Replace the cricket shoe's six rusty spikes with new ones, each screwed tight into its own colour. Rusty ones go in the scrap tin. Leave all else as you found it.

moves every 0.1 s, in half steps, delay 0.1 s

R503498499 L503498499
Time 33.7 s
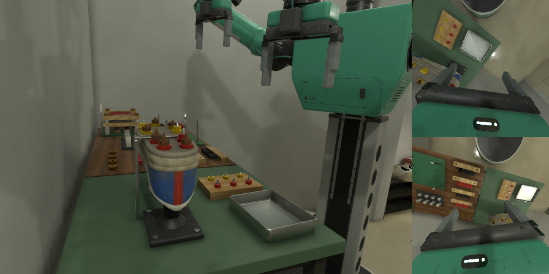C510 R504474467501600500570500428110e499418560 L541499375499600500570500429110e626440337

R502498501
R501498503500504500500
R495496506497508501500 L504500502
R489496510497514501500
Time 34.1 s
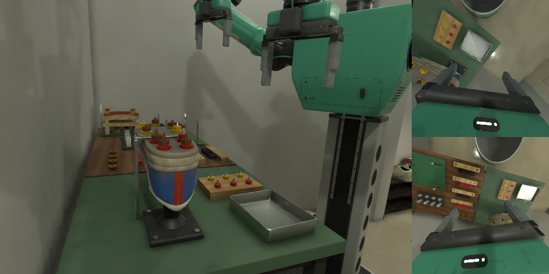C510 R503474467501600500568499427110e499418560 L541499374499600500570500429110e626440337

R482496514496520500500e506508516
R477494516494526499500e508510521
R473494520495532497500e506516525
R468496525493536497500e508520530
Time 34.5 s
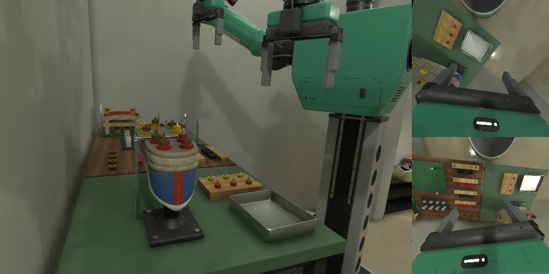C510 R498473470501600496555496417110e500421565 L541499375499600500570500429110e626440337

R464496529493540497500e510526536
R460498532491544496500e510532536
R459502534490550493500e509538537
R457506535491552491500e505542536
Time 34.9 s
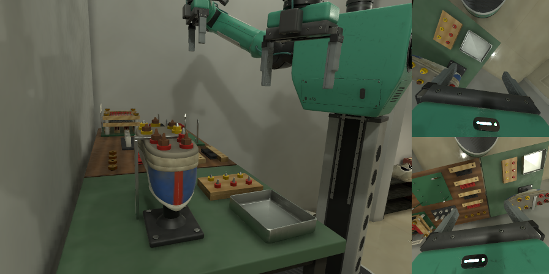C510 R490473476503599489527489404110e502427573 L541499375499600500570500429110e626440337

R457512535490554489500e505546536
R457516535488556488500e506552534
R458522533490558484500e503558530
R459528529492560480500e498564523
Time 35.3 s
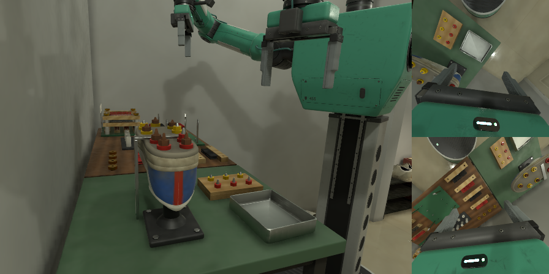C510 R480477484506598480485481403110e504439581 L541499375499600500570500429110e626440336

R461534521492560479500e492568516
R464540514491558476500e492568512
R468546507492556474500e489568504
R470550497495554473500e481574493
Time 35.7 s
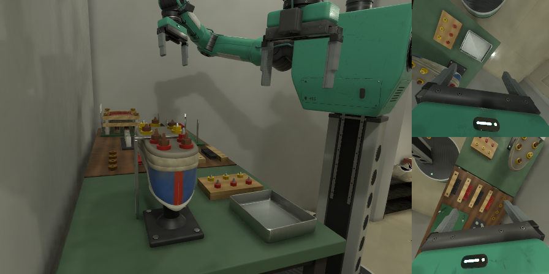C510 R471485487512595470442482421110e502454586 L541499375499600500570500429110e626440336

R477554487499552471500e475574483
R482556474501550470500e471578473 Le497502501
R487556463503548470500e468580465
R490552447506546469500e461576452
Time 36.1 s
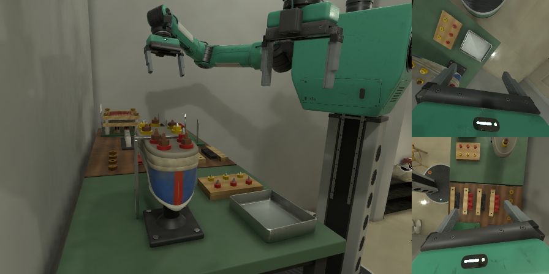C510 R466496483520591463414498448110e499469584 L541499375499600500570500429110e626440336

R494552437508542469500e459566443
R499542428511538472500e457556433
R505538425514536476500e456540426
R507532419517534479500e457532422
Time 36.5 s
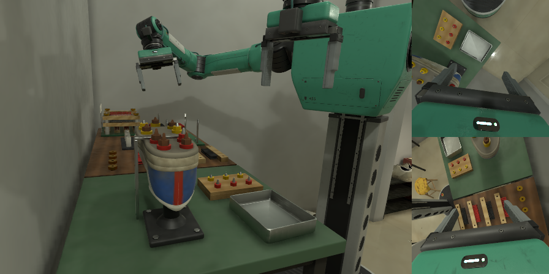C510 R464507469529588463405522478110e490483572 L541499375499600500570500429110e626440336

R511526417519532483500e457520418
R514520416522530486500e459508414
R515514418522528491500e463496416
R515508421522528495500e467490416
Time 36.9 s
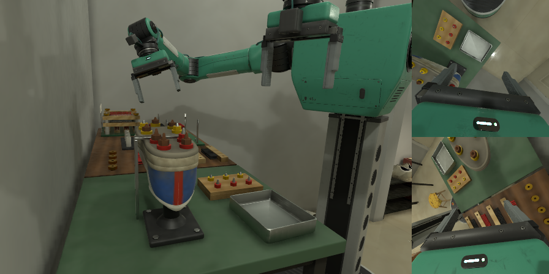C510 R466513451532590470406535504110e481487555 L541499375499600500570500429110e626440336

R516504425523528498500e470482415
R516498430523528502500e473474416
R512494437522526504500e478464425
R510492443521526508500e483458430
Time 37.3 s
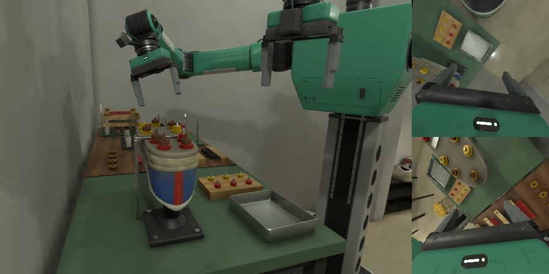C510 R469514435527594480410532529110e475483538 L541499375499600500570500429110e626440336

R509490449519526511500e487460434
R506486454516524512500e491462436
R503486461516522512500e494460444
R503484466514522513500e496458447 Le497502501
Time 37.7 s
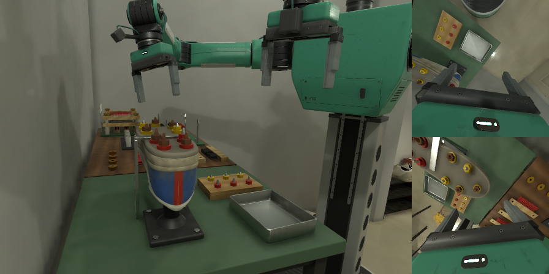C510 R470512425517598490415520549110e472474524 L541499375499600500570500429110e626439337

R500484471511520514500e499462455
R500484478509518513500e501464461
R500486482508514511500e502470468
R499486484506512510500e502476468
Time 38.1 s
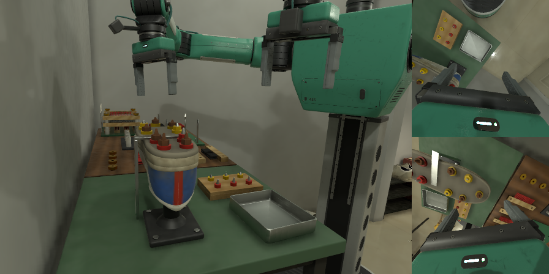C510 R469510419506600497422507562110e472465515 L541499375499600500570500429110e626440337

R499488488505510509500e502478477
R499492493503508508500
R500492496502504505500
hold
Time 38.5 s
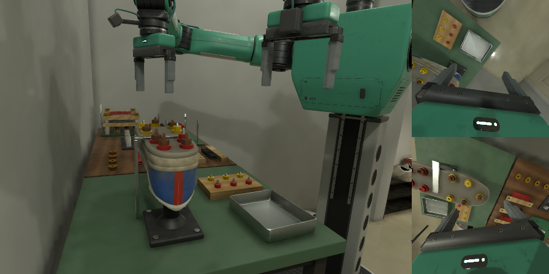C510 R468508416500600500426500567110e472460511 L541499375499600500570500429110e626439337

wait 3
R504498502
R505496503
hold
R504496500500502500500
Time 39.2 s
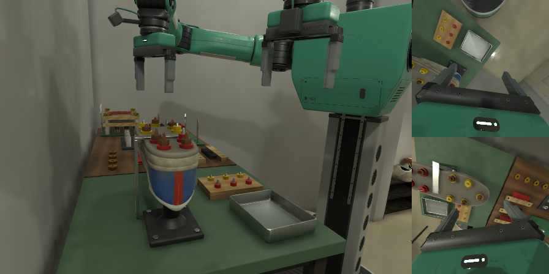C510 R469508416500600500426500567110e472460510 L541499375499600500570500429110e626439337

hold
hold
R502498501500500500460 L521498492
R502500501500502500460 L546498482
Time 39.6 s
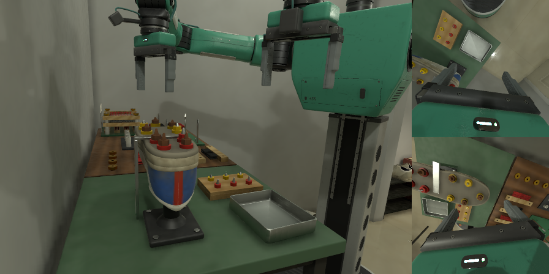C510 R469507416500600500427500568110e472460510 L541499375499600500570500429110e626439337

R504510500500522500460 L577496468
R506524501500546500460 L599496459
R506542501500572500460 L611498453e611512476
R504556500500590500479 L613498454e617514483
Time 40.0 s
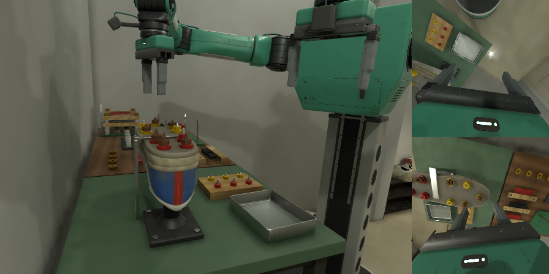C510 R469510416500600500439500579049e472461510 L555499368499600500570500429110e641441332

R504556502500598500500 L607498456501500498500e613518490
R504548502500600500500 L599500461e604520496
R502534501500598500500 L577498468
R502524501500596500500e500508496 L557498478
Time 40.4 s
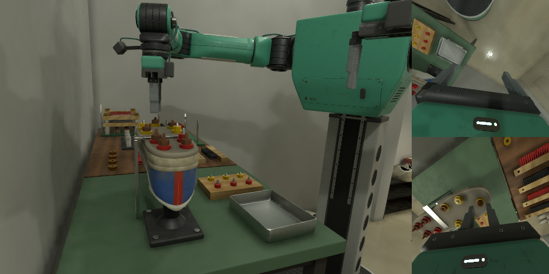C510 R470522416500600500505500600028e472465511 L578499359499600500570501429110e666444329

R501518503498580499500e500502496 L535498488
R499512502498560499500 L521498492
R499504502500534500500
R502500501 L504498502
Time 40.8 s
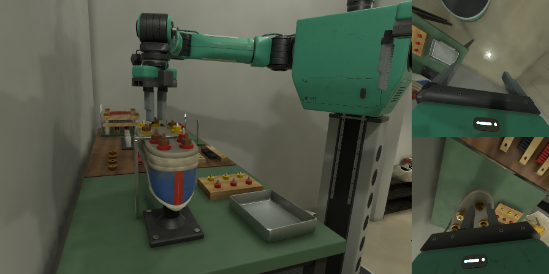C510 R470526417500600500559500581028e472466511 L586499355499600500570500429110e676447330

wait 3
L502498501
hold
R501498503 L504496502
hold
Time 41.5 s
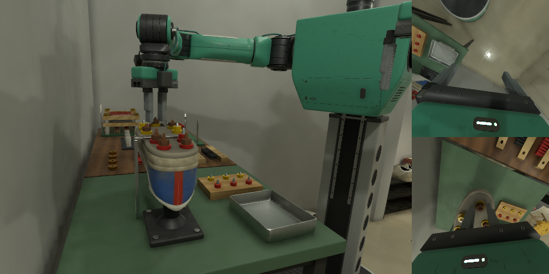C510 R470526416500600500563500577028e472466510 L587499355500600500570500429110e677447330

hold
hold
R499500502500502500500
R499504502500502500472
hold
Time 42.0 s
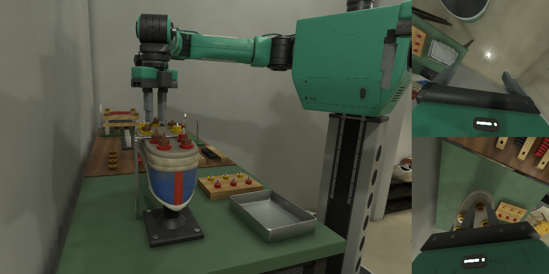C510 R469527417500600500564500577028e472466510 L587499355500600500570500429110e677447330

hold
hold
hold
hold
R501498503500476500500
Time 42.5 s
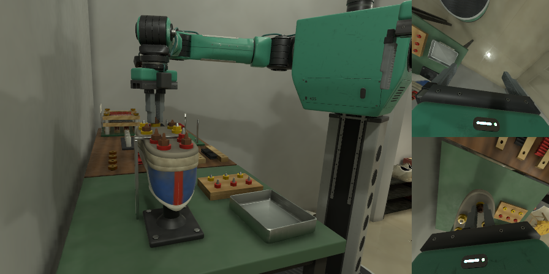C510 R469527417500600500564500577015e472467510 L587499355500600500570500429110e677447330

R501498503500450500500
R501498503500418500500
R501498503499392502500
R501498503499380502500
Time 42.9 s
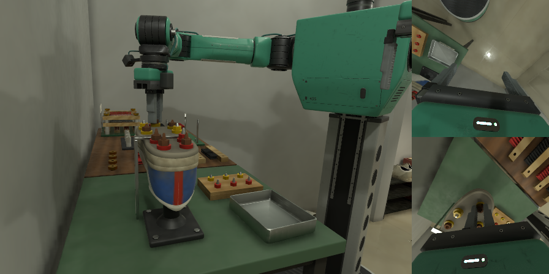C510 R469527416500600500524500597015e472467510 L587499355500600500570500429110e677447330

R501498503499378502500e500500496
R503498504502380501500
R503498504501380503500
R503498504499378502500
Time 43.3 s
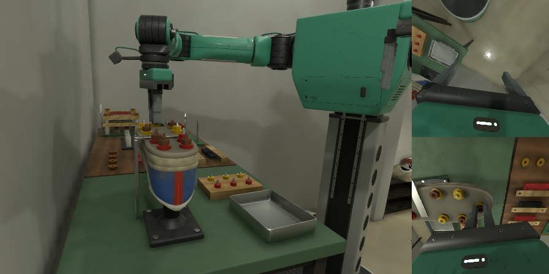C510 R469527416500600500439500580015e472467510 L587499355500600500570500429110e677446330

R503498504500378500500
R500498504502378501500e501500494
R500498504501378503500
R500498504499378502500
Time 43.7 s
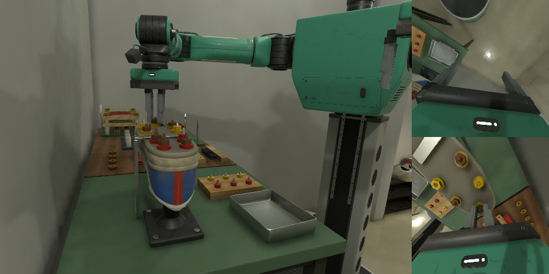C510 R469527416500600500400500502015e472468510 L587499355500600500570500429110e677446330

R500498504500380500500
R500498504502380501500e501494494
R500498504501380503500
R498498504499380502500
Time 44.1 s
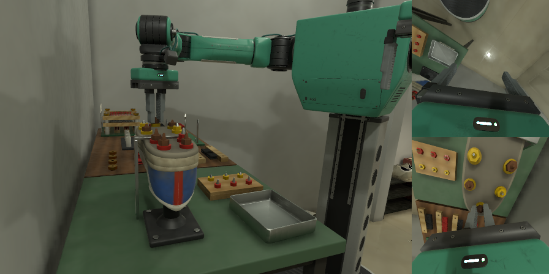C510 R470527416500600500436500423015e472468510 L587499355500600500570500429110e677447330

R498498504500378500500
R498498504501378503500
R498498504501378503500
R498498504499378502500e500500496
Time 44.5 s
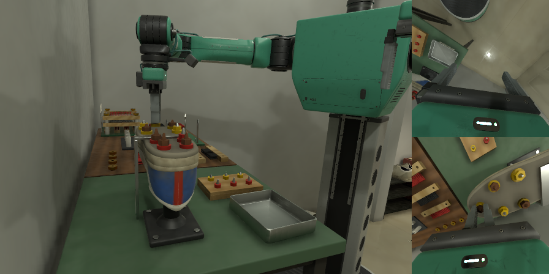C510 R470527416500600500520500402015e472469510 L587499355500600500570500429110e677447330

R498498504499382502500
R499498502499402502500
R499498502499424502510
R499498502499456502500
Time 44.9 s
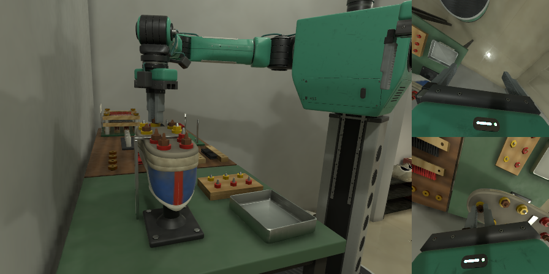C510 R470527417500600500584500445019e472469511 L587499355500600500570500429110e677447330

hold
hold
hold
R502498501500550500500e501492494
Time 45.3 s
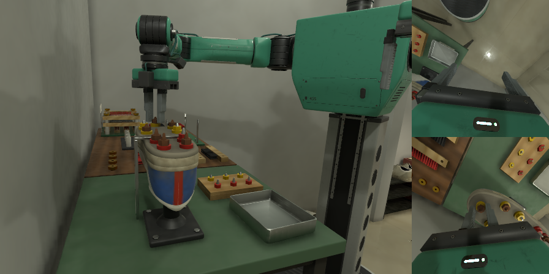C510 R469527417500600500590500456025e472469511 L587499355500600500570500429110e677447330

R502498501500600500500
R501498503501620498500
R501498503499620497500
R501498503498622499500
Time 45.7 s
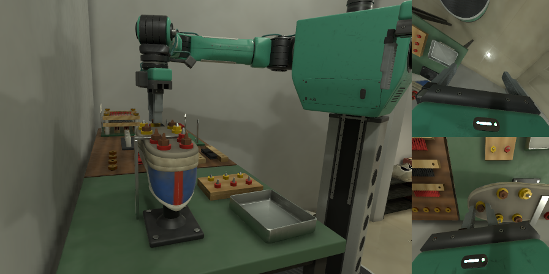C510 R469527417500600500541500409025e472468511 L587499355500600500570500429110e677447330

R502498501500620500500
R502498501500620500500e501494494
R502498501500620500500
R501498503498622499500
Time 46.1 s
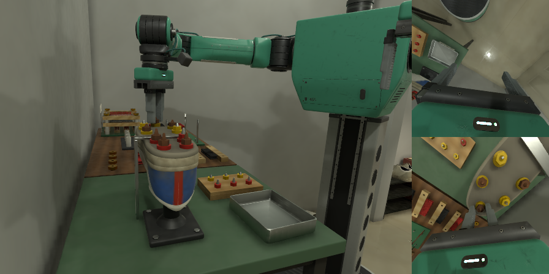C510 R469527417500600500455500411025e472468510 L587499355500600500570500429110e677447330

R501498503498620499500
R501498503500622500500
R502498501500622500500
R502498501498620499500e500498496
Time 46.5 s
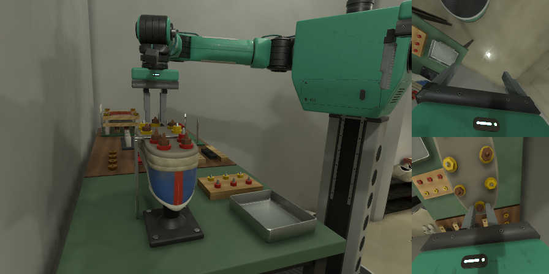C510 R469527417500600500402500480025e472468511 L587499355500600500570500429110e677447330

R502498501498620499500
R501498503500620500500
R501500503500622500500e501496494
R502498501498622499500
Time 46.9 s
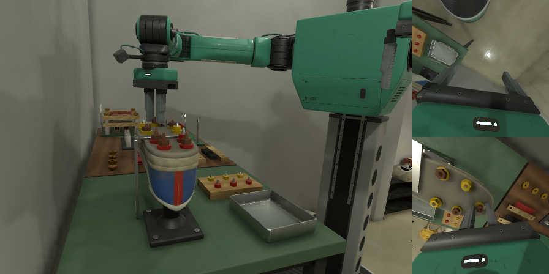C510 R469527417500600500423500564025e472468511 L587499355500600500570500429110e677447330

R502498501498620499500
R502498501501620498500
R501498503501622498500
R501498503500622500500
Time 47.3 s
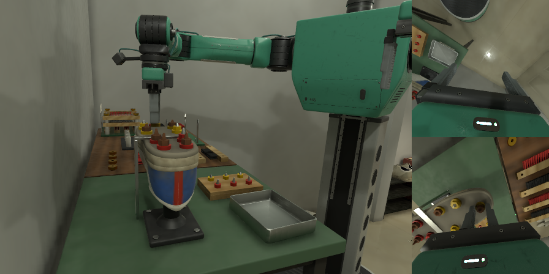C510 R469527416500600500501500600025e472467510 L587499355500600500570500429110e677447330

R501498503500620500500e500496496
R504498502500604500500
R502498501500584500500
R502500501500550500500
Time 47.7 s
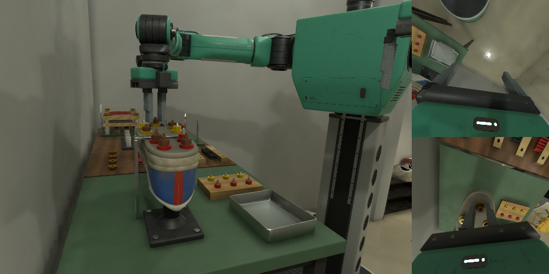C510 R469527417500600500574500568025e472467510 L587499355500600500570500429110e677446330

R501498503498518499475
R501498503
hold
hold
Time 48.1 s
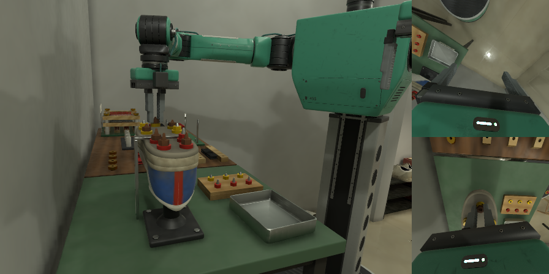C510 R469527417500600500583500556015e472467511 L587499355500600500570500429110e677447330

hold
hold
R502498501501450503500
R502498501501402503500
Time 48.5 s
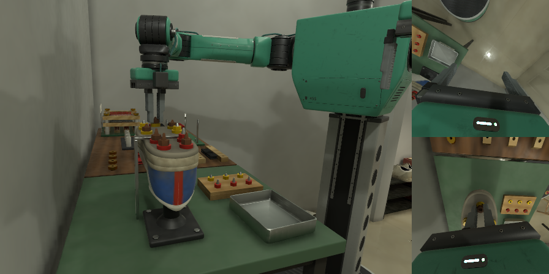C510 R469527417500600500580500559015e472467511 L587499355500600500570500429110e677446330

R502498501500382500500e500498496 Le496500500
R502498501500380500500
R501498503499378502500
R503498504499378502500
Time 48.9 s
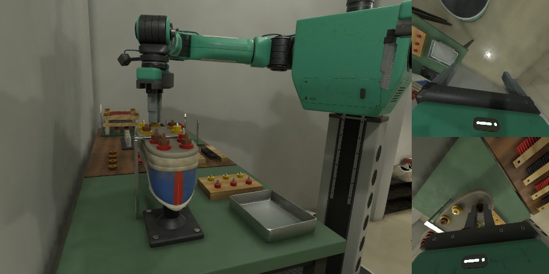C510 R469527416500600500507500600015e472467510 L587499355500600500570500429110e677446330

R503498504500378500500
R503498504502378501500e501496494
R503498504499380502500
R503498504499380502500
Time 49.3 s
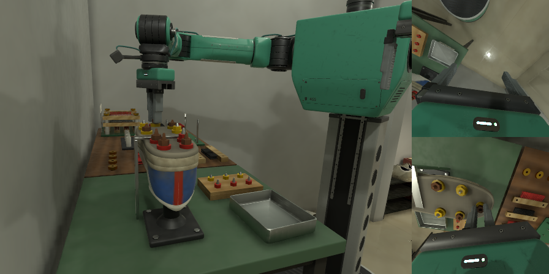C510 R469527416500600500426500567015e472467510 L587499355500600500570500429110e677447330

R502498505502378501500
R502498505502378501500
R500498504500380500500
R500498504500380500500e500500496
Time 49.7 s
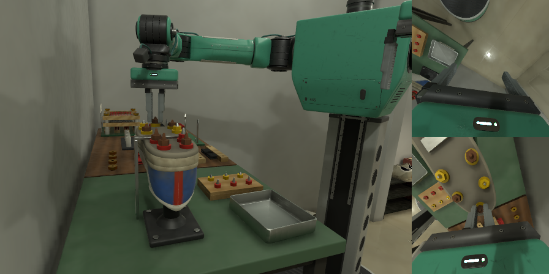C510 R470527416500600500401500484015e472468510 L587499355500600500570500429110e677447330

R500498504501378503500
R499498506501378503500
R497498505502380501500
R498498504502380501500
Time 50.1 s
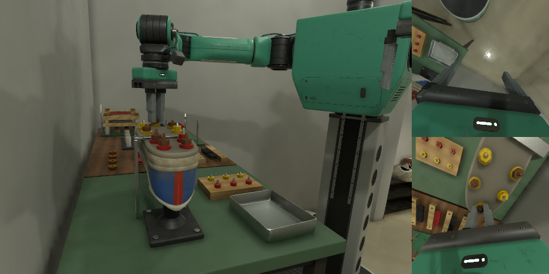C510 R470527416500600500451500413015e472468511 L587499355500600500570500429110e677446330

R498498504499380502500e500496496 Le496500500
R498498504499380502500
R498498504499380502500
R498498504499382502500
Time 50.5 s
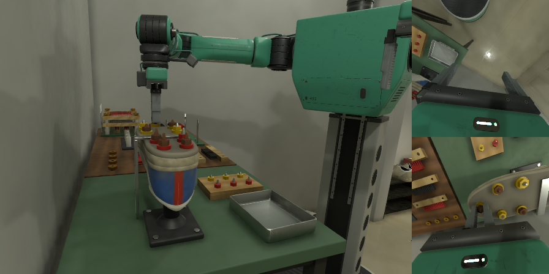C510 R470527417501600500537500407015e472468511 L587499355500600500570500429110e677446330

R499498502499394502500
R499498502499416502510
R499498502499452502500
R499498502499482502500
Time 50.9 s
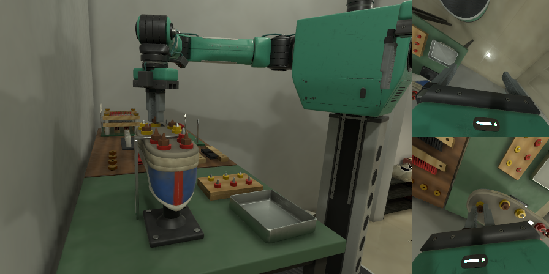C510 R470527417500600500588500453024e472469511 L587499355500600500570500429110e677446330

hold
hold
hold
R502498501500550500500e501492494
R502498501500600500500
